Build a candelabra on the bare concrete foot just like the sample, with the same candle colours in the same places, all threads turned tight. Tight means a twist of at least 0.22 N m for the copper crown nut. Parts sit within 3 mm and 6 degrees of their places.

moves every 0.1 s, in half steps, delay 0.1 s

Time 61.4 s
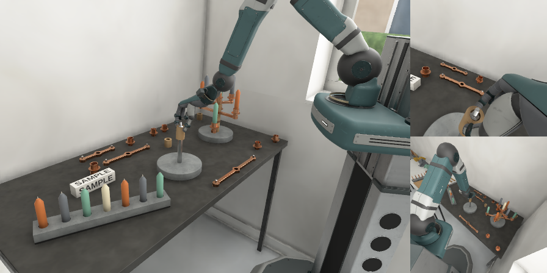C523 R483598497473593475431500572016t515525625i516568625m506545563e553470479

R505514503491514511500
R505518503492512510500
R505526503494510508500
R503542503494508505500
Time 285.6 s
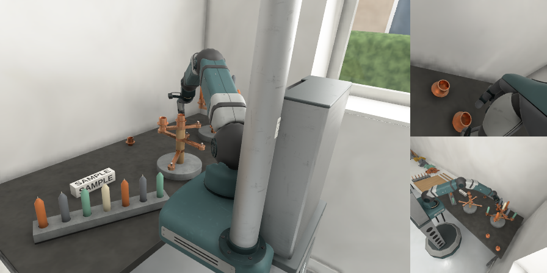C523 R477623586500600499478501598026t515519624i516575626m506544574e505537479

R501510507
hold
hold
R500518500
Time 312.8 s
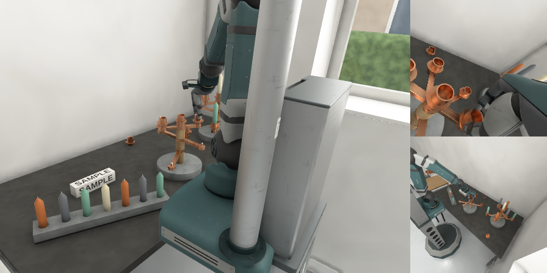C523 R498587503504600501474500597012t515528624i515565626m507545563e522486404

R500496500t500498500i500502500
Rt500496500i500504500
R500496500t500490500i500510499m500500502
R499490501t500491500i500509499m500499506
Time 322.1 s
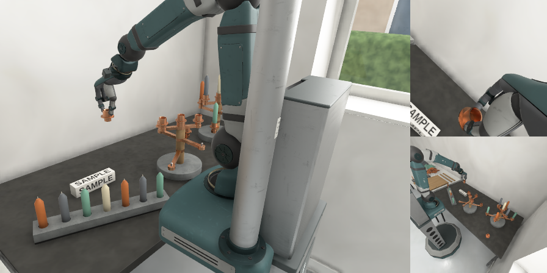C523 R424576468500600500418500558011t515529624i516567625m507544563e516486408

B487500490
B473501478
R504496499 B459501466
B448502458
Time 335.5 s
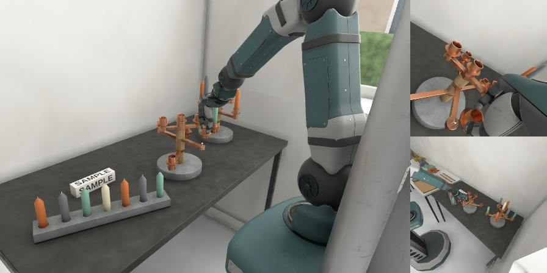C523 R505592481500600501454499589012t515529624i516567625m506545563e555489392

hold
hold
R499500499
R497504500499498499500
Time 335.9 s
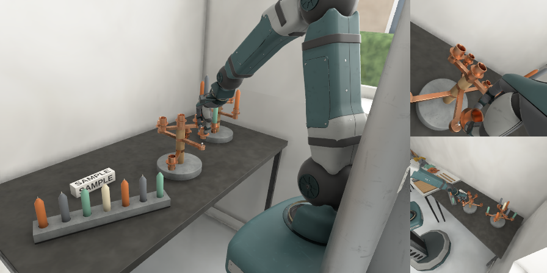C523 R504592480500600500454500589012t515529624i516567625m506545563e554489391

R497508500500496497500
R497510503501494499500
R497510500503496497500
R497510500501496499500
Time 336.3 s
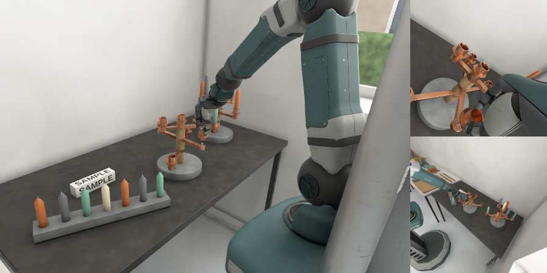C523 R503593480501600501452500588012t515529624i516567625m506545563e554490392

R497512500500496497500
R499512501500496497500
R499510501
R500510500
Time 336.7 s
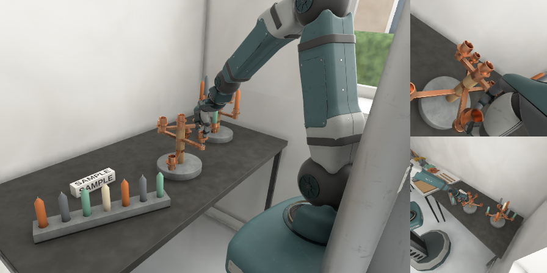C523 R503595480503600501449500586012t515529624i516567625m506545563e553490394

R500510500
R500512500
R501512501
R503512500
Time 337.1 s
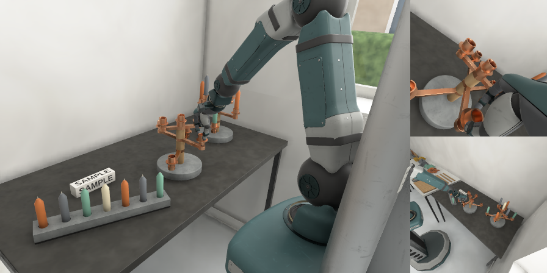C523 R503598480503600501449500586012t515529624i516567625m506545563e552491395

hold
R500502500
hold
hold
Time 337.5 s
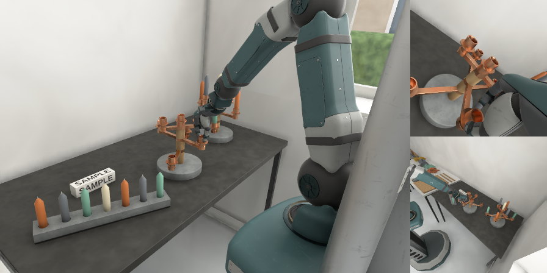C523 R503600480503600502449500586012t515529624i516566625m506545563e552491396

Rt502510498
Rt501505499i501495499
Rt500499500i500501500
R500498500t500498500i500503500
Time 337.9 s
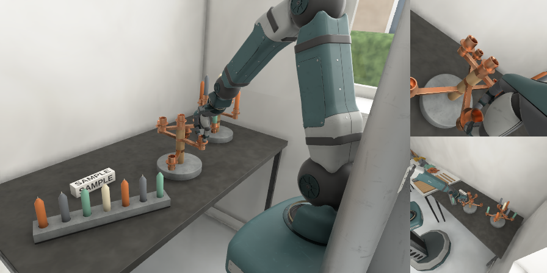C523 R503600480503600502449500586012t515528624i516566625m506545563e552491396

Rt500496500i500504500
R500496500t500496500i500504500
R499490499t500496500m500500501
R489474485497504505500t500496500m500499505
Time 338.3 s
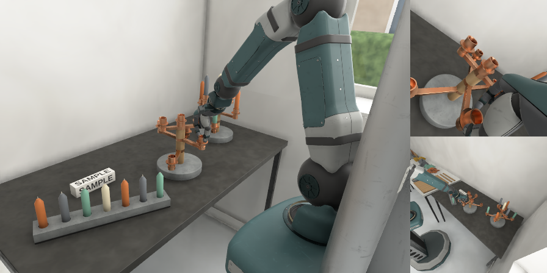C523 R503599480503600502449500586019t515524624i516571625m506545563e552491396

R478460466494510511500m500499506
R463462441490516519500i499501500m500500506
R452474425487520525500t500500501m500500508
R445488415486520529500t501505500i500497500m500500505
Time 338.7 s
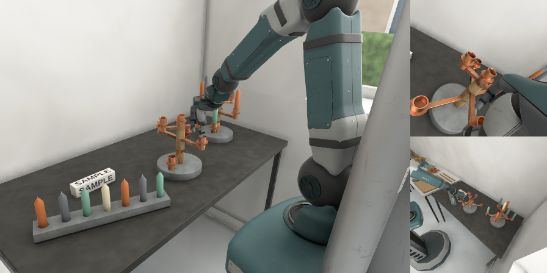C523 R497592471493600497456500590022t515521624i515572625m506544569e554489389

R442498412487518530500t500503500i500497500m500500504
R442518412489516529500t500504499i500496499m500500501
R442536415489512529500t500499500i500501500m500500501
R449550425490508525500t500499500i500500501
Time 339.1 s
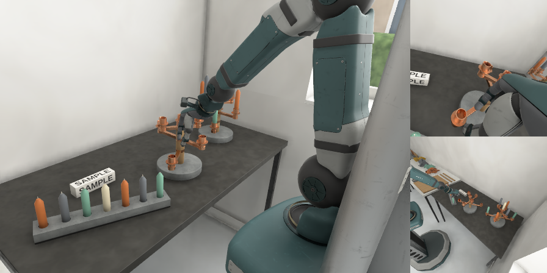C523 R485593453471595491468500595016t515525624i515569625m506544574e556487381

R457554434493506522500
R466550447495504518500i500499500
R472542460496502514500
R484524477
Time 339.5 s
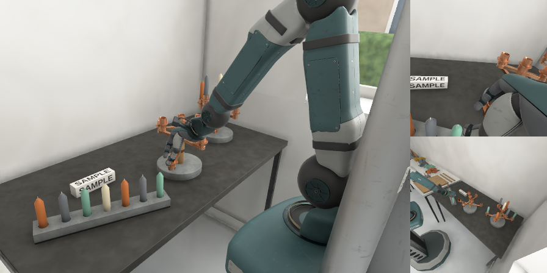C523 R477602442458590488472500596018t515524624i515570626m506544574e551488384

R495508491499500501500
hold
R499500499500500500500
hold
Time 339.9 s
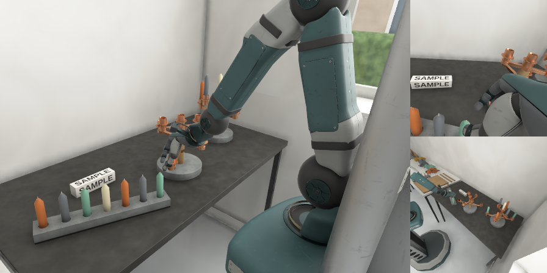C523 R475605439455588487472500596018t515524624i515570625m506544574e548489385

R500500500
R499502501
R490518498500498500500
R483534493500496500500
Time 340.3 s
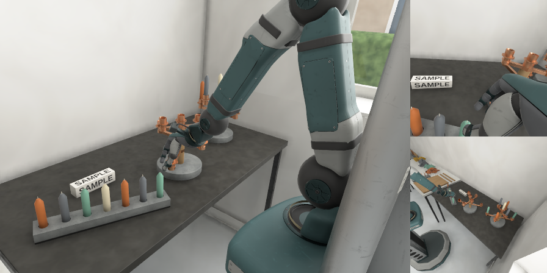C523 R475606439455588487472500596018t515524624i515570625m506544574e548489386

R485542495
R493542498
R500536500
R501528499
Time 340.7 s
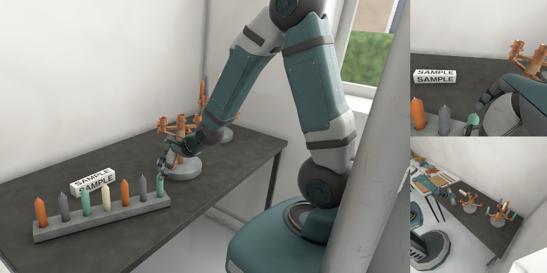C523 R472614438455588486470500595018t515524624i515570625m506544574e541492391

R501516499
hold
hold
Rt500504500i500496500
hold
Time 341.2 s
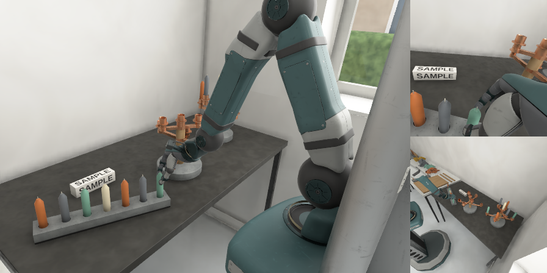C523 R472617438455588486470500595018t515524624i515570625m506544574e538494393

Rt500504500i500496500
Rt500504500i500495500
hold
Rt500503500i500495500
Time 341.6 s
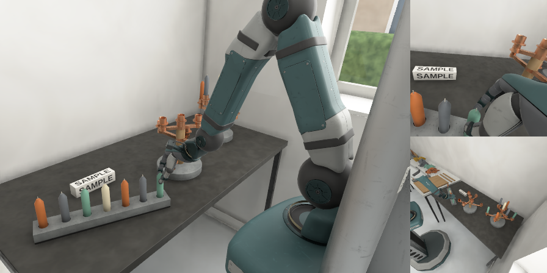C523 R472617438455588486470500595010t515529624i516564625m506544574e538494393

Rt500499500i500499500
Rt500503499i500495499m500500499
Rt500508498i501492497m500500497
Rt501512497i502489496
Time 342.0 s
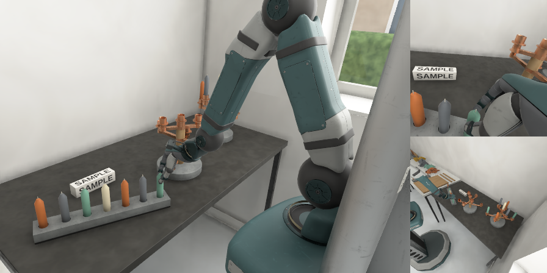C523 R472617438455588486470500595009t515529624i515562626m506544574e538494393

Rm500500497
Rt501512497m500500497
Ri501490497m500500497
Rm500500497
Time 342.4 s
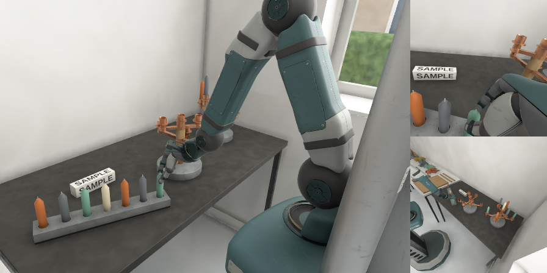C523 R472617438455588486470500595007t515530624i516561625m507544570e538494393

Rm500500497
R500494500
R499466501m500500497
R500434503
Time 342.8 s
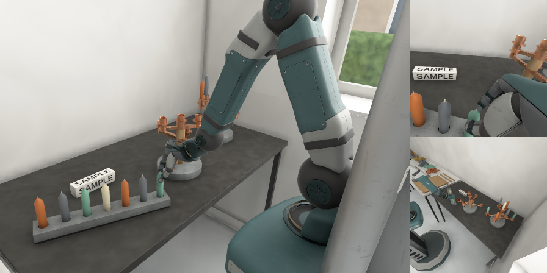C523 R472616438455588486470500595007t515531624i515562625m507544567e538494393

R504408510500502500500m500500497
R506398519500504500500
R506394524500506500500
R508396530500506500500
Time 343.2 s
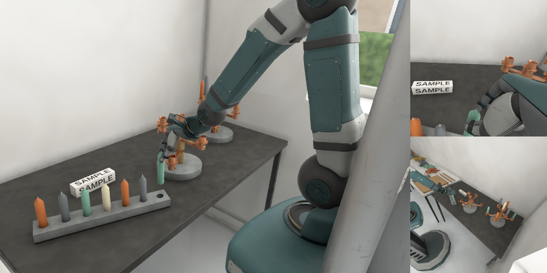C523 R473597441455588487472500596007t515531624i515562625m507544564e551488383

R512408540500508500500
R514426555500512500500
R518464565500514500500
R518498567500514500500
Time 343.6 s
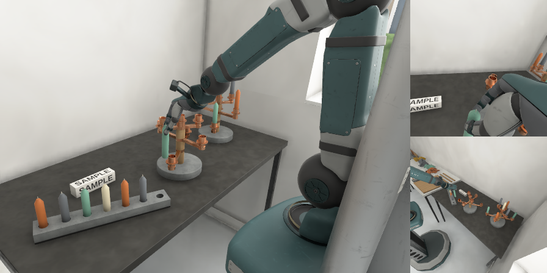C523 R475580450454588490479500598007t515531624i515562625m507544563e560486375

R515518559500512500500
R515518546500508500500
R511512528
hold
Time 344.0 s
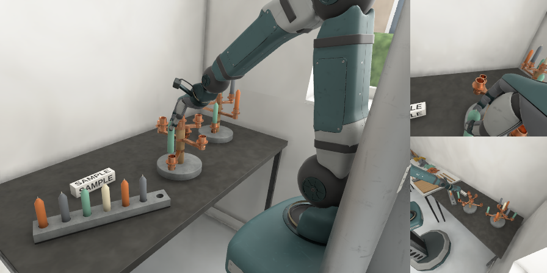C523 R478582460454588493486501599007t515531624i515562625m507544563e556487381

R503500503501500501500
hold
R503500500500500500500
hold
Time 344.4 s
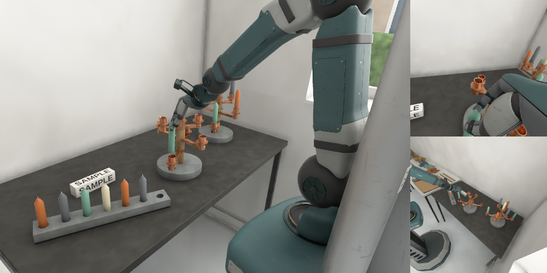C523 R479583462453588494487500599007t515531624i515562625m507544563e556487381

R500504497
R502508496
R502510496
R500512497
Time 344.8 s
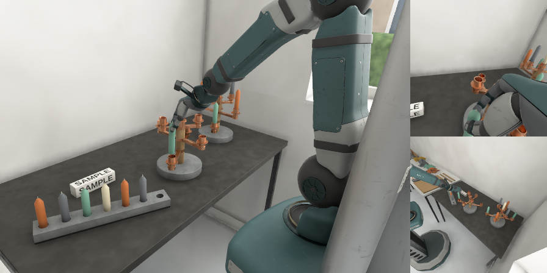C523 R479584461454588494486500599007t515531624i515562625m507544563e556487382

R500512497
R501512499
R501510499
R500510500
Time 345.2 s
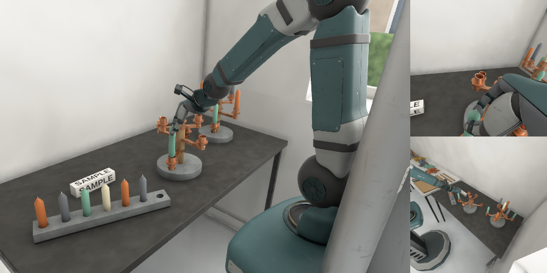C523 R479586461453588494486500599007t515531624i515562625m507544563e555487382

R499512501
R501512501
R501512501
R501510501
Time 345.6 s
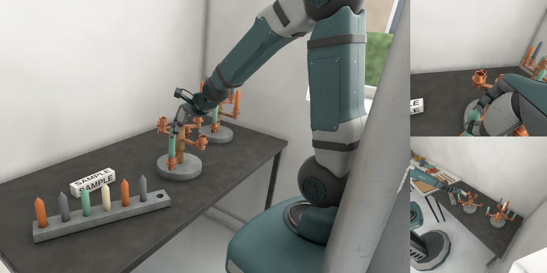C523 R479589461453588494486500599007t515531624i515562625m507544563e554488384

R500512503
R501512501
R500508500
R500504500
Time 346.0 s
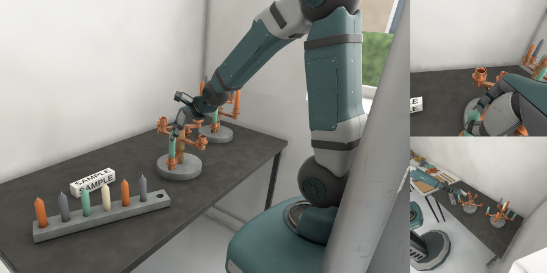C523 R479591461454588494486500599007t515531624i515562625m507544563e553488385

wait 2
R500500500t501506499i501495499
Rt499500500i500499500
R500498500t500498500i500502500
Rt500496500i500504500
R500496500t500494500i500506500m500500502
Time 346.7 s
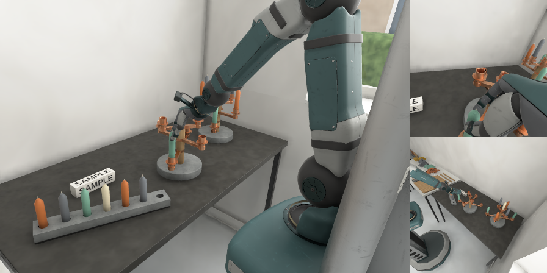C523 R479591461454588494486500599010t515529624i515563625m507544563e553488385

R500488500i500506500m500498504
R497462497t500497500m500499507
R488438489500496500500m500499507
R462438467500488500500m499501506
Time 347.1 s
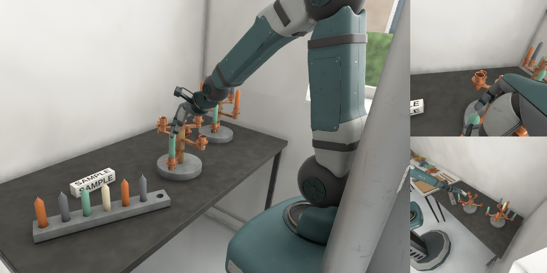C523 R479586461453588493486500599017t515524624i515570625m507543569e554488383

R436452444500480500500m499501504
R422466431500476500500
R418474426500476500500
R416482425499476501500
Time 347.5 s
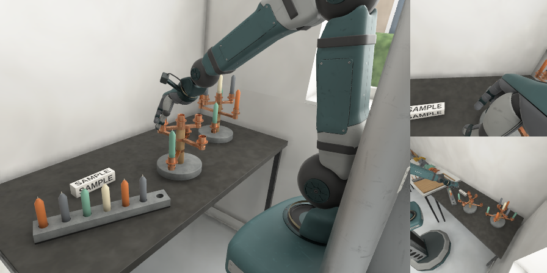C523 R468577451455588488475500597018t515524624i515570625m506543573e557487378

R415492423499476501500
R413506422499476501500
R415520423500476500500m500500501
R420542429500478500500
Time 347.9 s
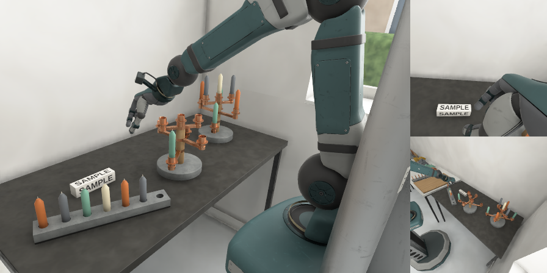C523 R451575436458588481459500591018t515524624i515570625m506543574e552487379

R428560435499482501500
R437576441499486501500
R445584448499486501500
R453582456500488503500
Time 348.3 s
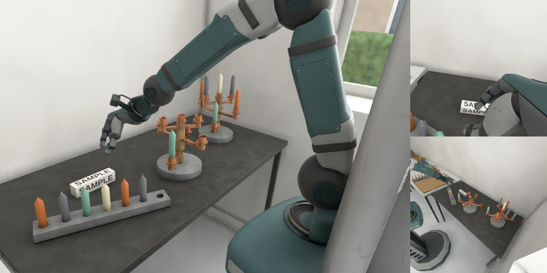C523 R435589422461589474446500584018t515524624i515570625m506543574e540491382

R461574463500490503500
R469562469500492500500
R476550476500494500500
R485528486
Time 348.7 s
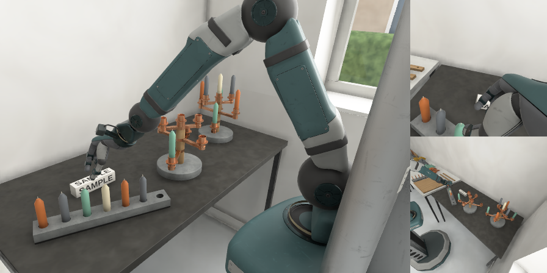C523 R428603415463589472440500580018t515524624i515570625m506543574e527496385

hold
hold
hold
R493518493500498500500
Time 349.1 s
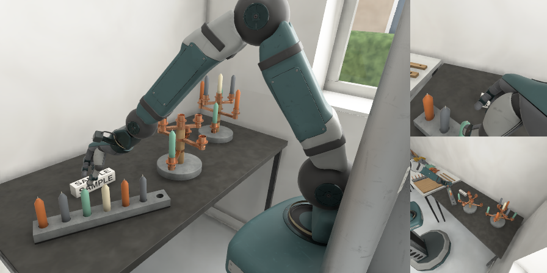C523 R426605414463588472439500579018t515524624i515570625m506543574e524498385

R488536489
R489546491500498500500
R496544496
R501536499
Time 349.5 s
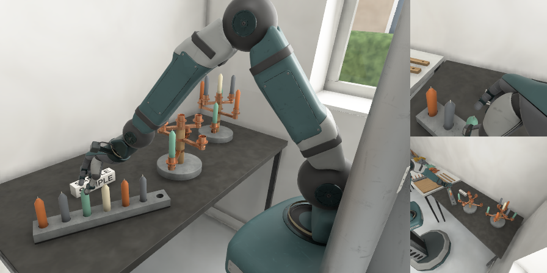C523 R424613412463588471438500579018t515524624i515570625m506543574e520501386

R501528501
R501516501
hold
hold
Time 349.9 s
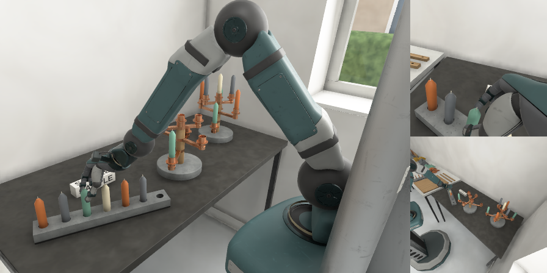C523 R424618412463588471438500579018t515524624i515570625m506543574e516504388

Rt500505500i500495500
hold
hold
Rt500504500i500495500
Rt500504500i500495500
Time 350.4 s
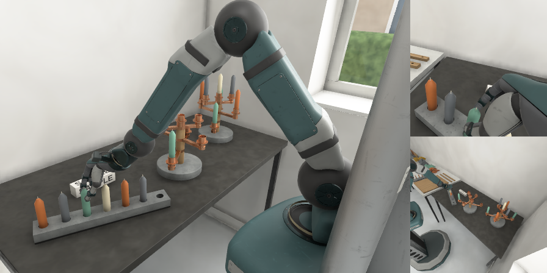C523 R425617412463588471438500579012t515528624i516566625m506543574e516504388

Ri500495500
Rt500500499i500498500
Rt500504498i500495498m500500499
Rt501509498i501490497m500500497
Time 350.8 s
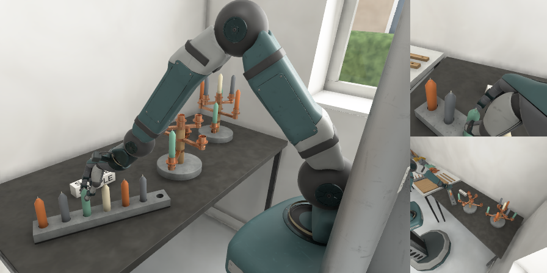C523 R425617412463588471438500579008t515530625i516563626m506543574e516504388

Rt501512497i501489496
Rm500500497
Rt501512497m500500497
Ri502490497m500500497
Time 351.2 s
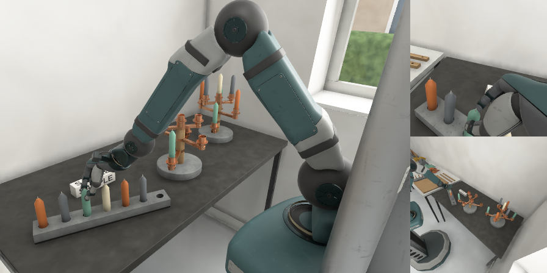C523 R425618412463588471438500579007t515531624i515562625m506544571e516504388

Rm500500497
hold
R500494500m500500497
R500464500
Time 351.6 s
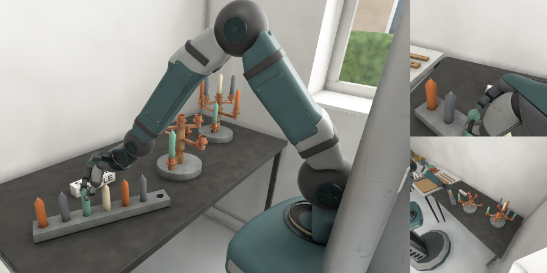C523 R425617412463588471438500579007t515531624i516562625m506544568e516504388

R501430507500502500500i501489497m500500497
R501412531500506500500
R503410557500510500500t501511497m500501497
R502412571500512500500
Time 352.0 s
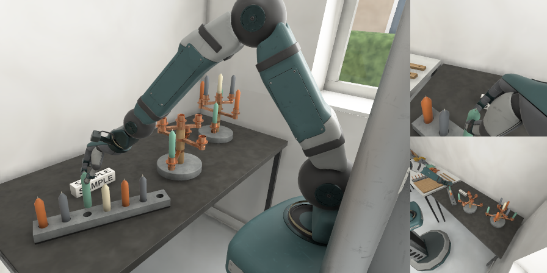C523 R425603416462588472440500580007t515531624i515562625m506544565e523499386

R503414575500514500500
R503414575500514500500
R503414575500512500500
R504414577500512500500
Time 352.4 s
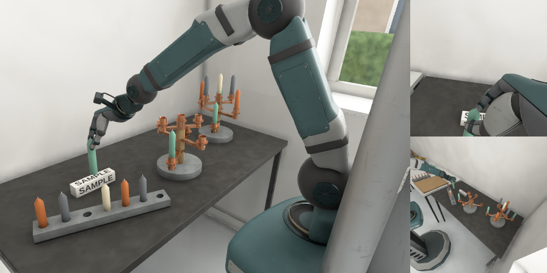C523 R425588430460588475448500585007t515531624i515562625m506545563e531495387

R506416578500512500500
R507418583500512500500
R510424585500514500500
R519442593500516500500
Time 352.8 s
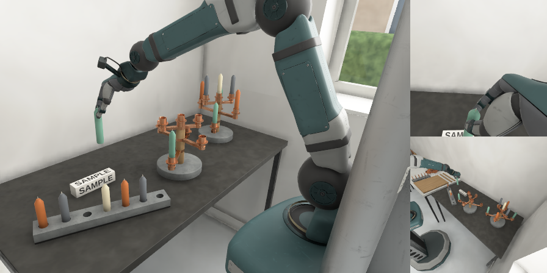C523 R426568448458588479457500590007t515531624i515562625m506545563e534494389

R527460599500516500500
R537480604500518500500
R544494606501518501500
R550498606501518501500
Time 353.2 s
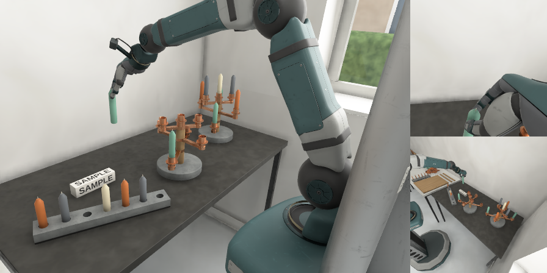C523 R432560468456588484468501595007t515531624i515562625m506545563e534496395

R555500603500518500500
R560500602500518500500
R563502600500518500500
R567506596501518501500
